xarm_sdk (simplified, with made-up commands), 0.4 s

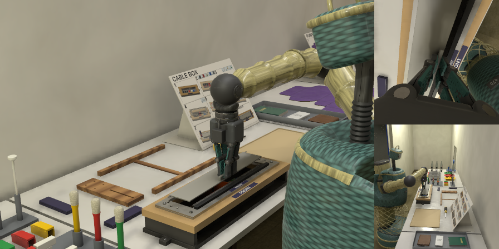R 447 36 117, -1 -1 -100, -96 -27 1, 7. Base. Camera -621 964 698, 77 -57 -30, -60 -80 -2
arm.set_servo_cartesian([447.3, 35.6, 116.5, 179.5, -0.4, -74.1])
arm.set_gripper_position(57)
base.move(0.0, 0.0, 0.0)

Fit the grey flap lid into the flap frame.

arm.set_servo_cartesian([446.5, 38.2, 109.8, 179.7, 0.8, -74.3])
arm.set_gripper_position(1)
base.move(0.1, 0.1, 0.0)
